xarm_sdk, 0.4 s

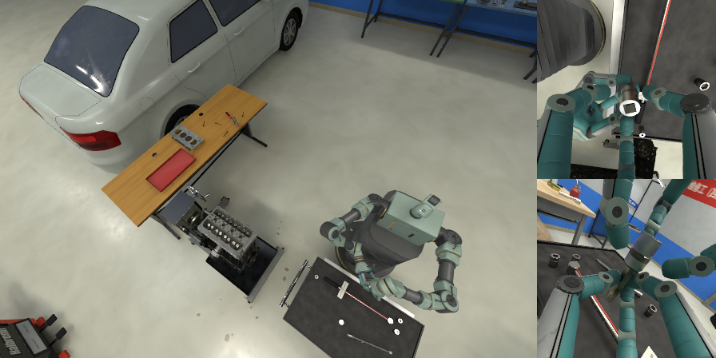R 493 -22 1006, 74 67 0, 67 -74 0, 3, tips 0 -16 145, 4 4 146, -5 4 146. L 489 -18 1059, -3 -1 -100, 80 60 -3, 44, tips 0 30 147, 26 -15 147, -26 -15 146. Base. Camera 827 -358 2515, -37 -34 -87, -56 83 -9
right.set_servo_cartesian([493.4, -21.9, 1005.9, -118.4, -89.9, -19.5])
right.set_gripper_position(17)
right.move_thumb(0.0, -16.0, 144.9)
right.move_index(4.2, 4.0, 146.1)
right.move_middle(-5.1, 4.0, 145.6)
left.set_servo_cartesian([489.4, -17.7, 1059.0, -178.5, -0.4, 127.0])
left.set_gripper_position(263)
left.move_thumb(0.0, 30.2, 146.7)
left.move_index(25.9, -15.3, 146.7)
left.move_middle(-26.0, -14.7, 146.1)
base.move(0.0, 0.0, 0.0)

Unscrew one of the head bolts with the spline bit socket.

right.set_servo_cartesian([493.4, -22.0, 1006.0, -121.7, -89.9, -16.2])
right.set_gripper_position(247)
right.move_thumb(0.0, 14.4, 124.9)
right.move_index(-31.6, -18.7, 105.9)
right.move_middle(30.1, -17.6, 107.5)
left.set_servo_cartesian([489.6, -17.6, 1059.0, -178.5, -0.3, 127.2])
left.set_gripper_position(179)
left.move_thumb(0.0, 21.6, 146.7)
left.move_index(19.5, -10.9, 146.7)
left.move_middle(-19.2, -11.0, 147.0)
base.move(-0.1, 0.1, 0.0)
